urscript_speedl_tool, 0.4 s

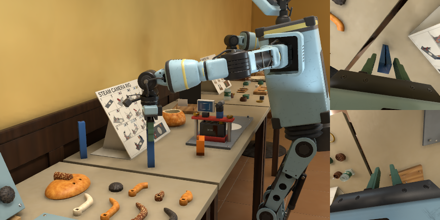R 392 317 2315, -1 100 0, -39 -1 -92, 27. L -61 406 1354, 0 100 -1, -13 1 99, 48. Base. Camera 1376, 0 22 97, 100 2 0

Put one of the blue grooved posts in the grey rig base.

speedl(in_tool([0.000, 0.000, 0.000, 0.00, 0.00, 0.00]), a=5) # right
rq_move(192) # right
speedl(in_tool([-0.001, -0.002, -0.001, 0.00, 0.00, 0.00]), a=5) # left
rq_move(229) # left
set_base([0.000, 0.000, 0.000])
